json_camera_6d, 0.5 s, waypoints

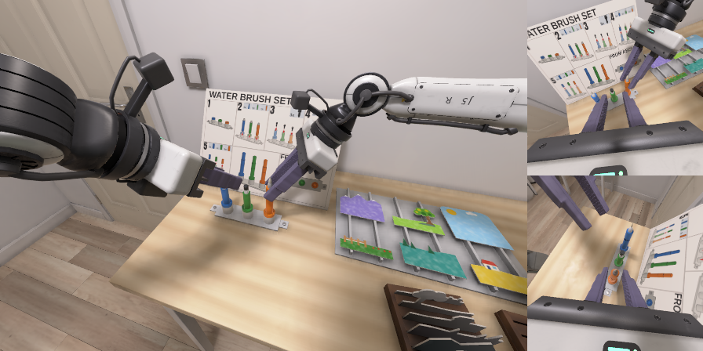R 18 31 451, -56 62 55, 8 -62 78, 33. L -72 5 366, 40 18 90, 82 36 -44, 36. Base. Head -12 38. Camera 1270, 0 -79 -62
{"right": {"position": [0.018, 0.031, 0.451], "rotation": [-0.823, -0.483, -0.300, 0.077, -0.617, 0.783], "gripper": 0.033}, "left": {"position": [-0.072, 0.005, 0.366], "rotation": [0.401, -0.916, 0.008, 0.825, 0.357, -0.438], "gripper": 0.036}, "base": [0.000, 0.000, 0.000], "head": [-0.208, 0.663]}

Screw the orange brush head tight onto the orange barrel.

{"right": {"position": [0.017, 0.031, 0.451], "rotation": [-0.639, 0.093, -0.764, -0.716, -0.435, 0.546], "gripper": 0.033}, "left": {"position": [0.000, 0.070, 0.362], "rotation": [0.146, -0.989, -0.008, 0.973, 0.145, -0.179], "gripper": 0.036}, "base": [0.000, 0.000, 0.000], "head": [-0.208, 0.663]}
